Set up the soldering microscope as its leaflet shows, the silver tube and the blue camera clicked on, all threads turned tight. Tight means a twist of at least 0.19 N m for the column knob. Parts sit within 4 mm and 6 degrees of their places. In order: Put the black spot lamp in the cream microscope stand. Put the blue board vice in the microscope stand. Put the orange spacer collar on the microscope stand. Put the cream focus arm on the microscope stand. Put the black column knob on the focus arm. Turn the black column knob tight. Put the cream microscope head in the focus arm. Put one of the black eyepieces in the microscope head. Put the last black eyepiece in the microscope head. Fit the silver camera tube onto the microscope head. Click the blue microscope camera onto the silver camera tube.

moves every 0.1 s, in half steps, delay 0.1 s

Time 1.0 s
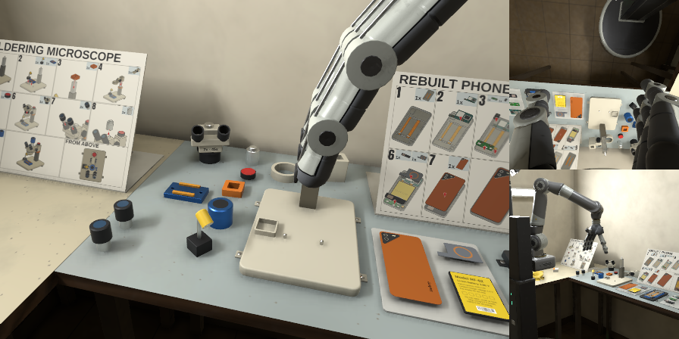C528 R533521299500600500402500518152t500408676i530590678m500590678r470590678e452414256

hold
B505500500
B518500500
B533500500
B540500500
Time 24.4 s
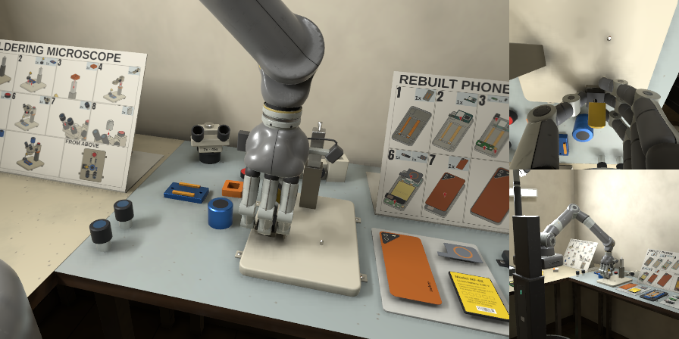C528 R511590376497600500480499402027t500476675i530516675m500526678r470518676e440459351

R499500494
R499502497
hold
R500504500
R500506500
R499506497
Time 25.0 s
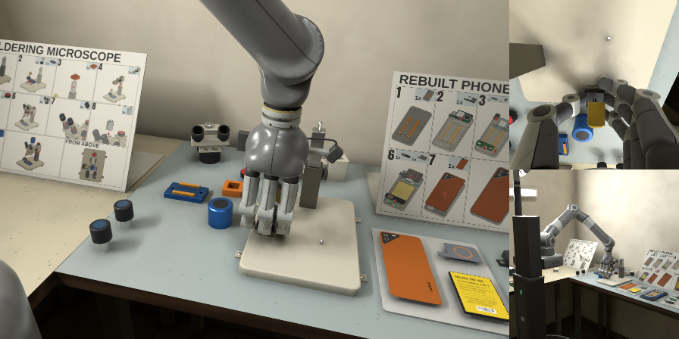C528 R511590376497600499480499402027t500475676i530516675m500525678r470518676e440458351

R498504496
R497502498
R494502498
hold
R497500498
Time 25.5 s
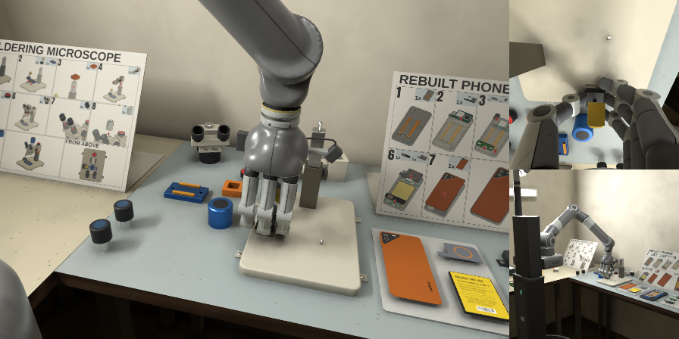C528 R510590376497600500480499402027t500475676i530516675m500525678r470518676e440458351

R498502499
R500504500
hold
R498506499
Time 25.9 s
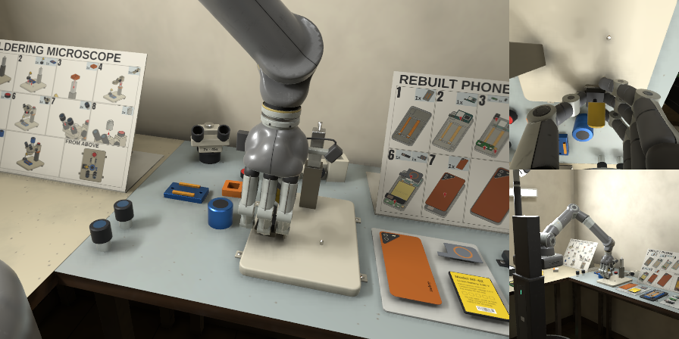C528 R510590376497600499480499402027t500475676i530516675m500525679r470518676e440458351

hold
R496504502
R495502504
hold
R494500506
R498500503
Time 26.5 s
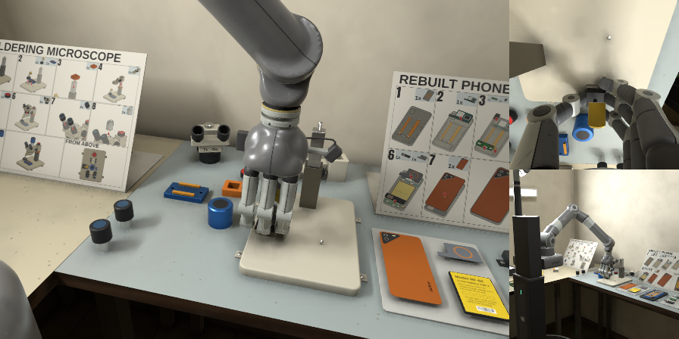C528 R510590376497600499480499402027t500476676i530516676m500526679r470518676e440459351

R499502502502498501500
R499504502
R499506502
R500506500m500489496
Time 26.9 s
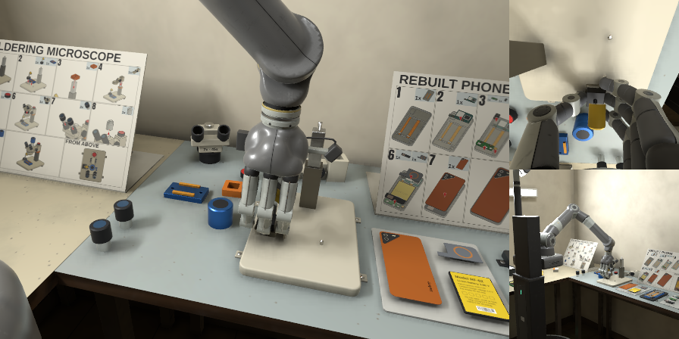C528 R510590376497600500481499402027t500476676i530517676m500526679r470518676e440458351

R501504503
R501502506
hold
hold
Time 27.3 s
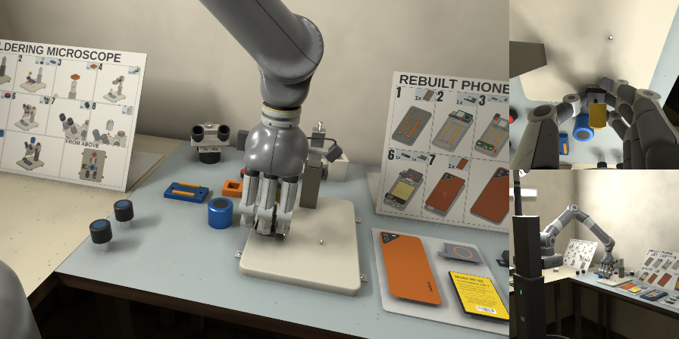C528 R510590376497600499481499402027t500476675i530517676m500527678r470518676e440459351

R503498502
R505500503
R504504505
R502504501t500505498i500499500m500488497
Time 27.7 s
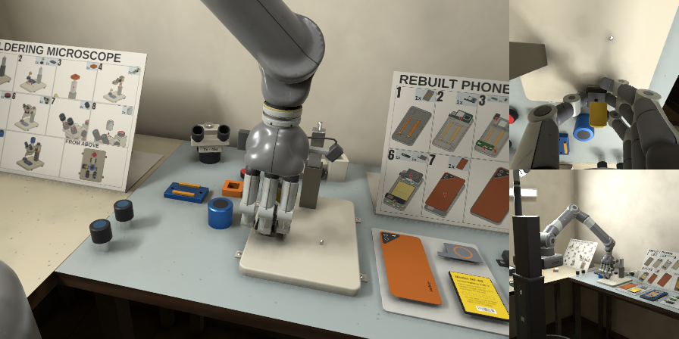C528 R511590377497600499481499402027t500477675i530517676m500528678r470518676e441459351

R501504498
R501506498
hold
R502506501t500506498i500502501
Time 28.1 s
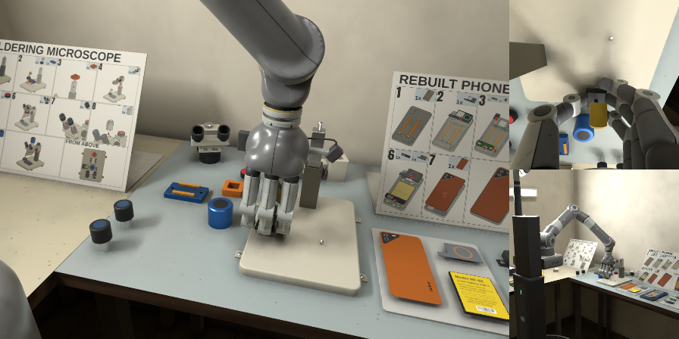C528 R511590376497600499481499402027t500477675i530516676m500528678r470518676e441459351

hold
R500506500499500502500
R500506500497500501500
hold
R503504499
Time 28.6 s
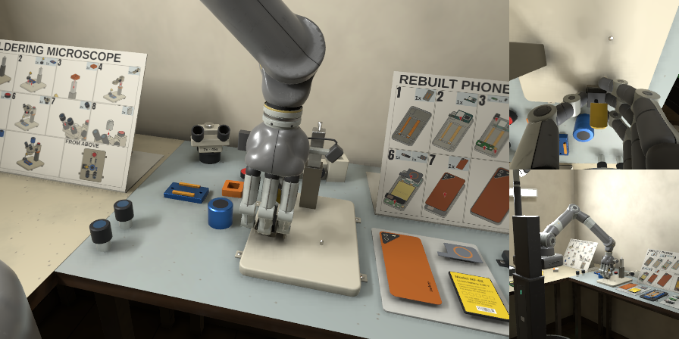C528 R511590377496600498481498402027t500477675i530516676m500527678r470518676e440459352

R504502501
R506502499
R504500498
R505498496
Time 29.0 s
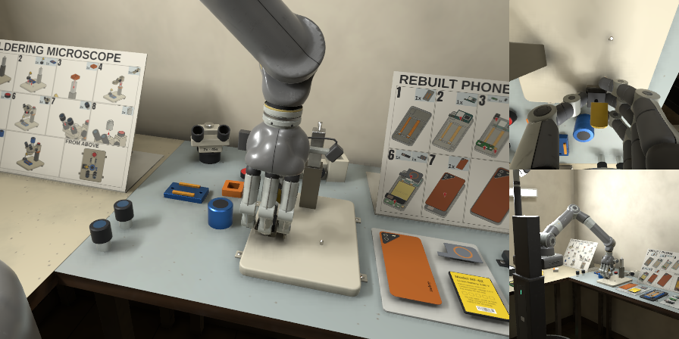C528 R511590377496600498481497402027t500477675i530516676m500528678r470518676e441460352

Ri500501500m500485496
R504502498
R501504498
R501506498m500487497
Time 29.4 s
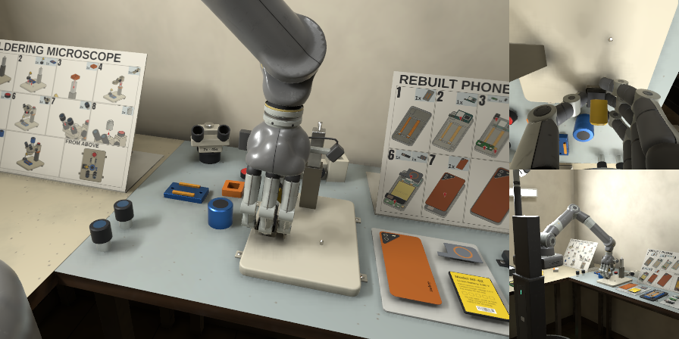C528 R511590376496600498481498402027t500477675i530517676m500527678r470518676e441459352

hold
R504506498
R506504494
R506502492
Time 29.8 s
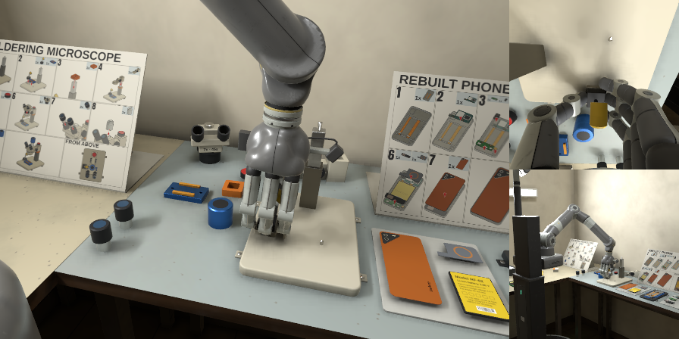C528 R511590376496600498481498402027t500477675i530516676m500527678r470518676e441459352

hold
R506500492
R503500495
R502502497
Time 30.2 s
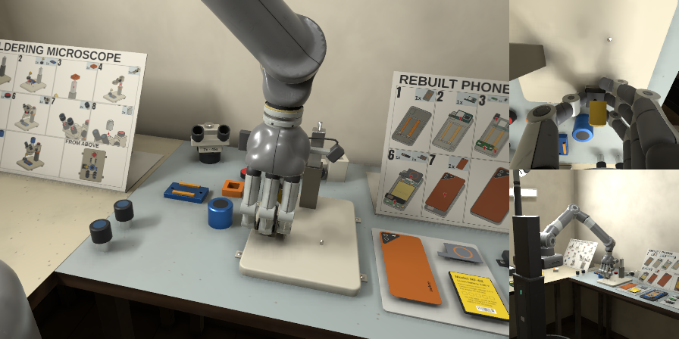C528 R511590376496600498481498402027t500476675i530516676m500526678r470518676e441459351

R502504497
R502504497
R501506498
R502504497
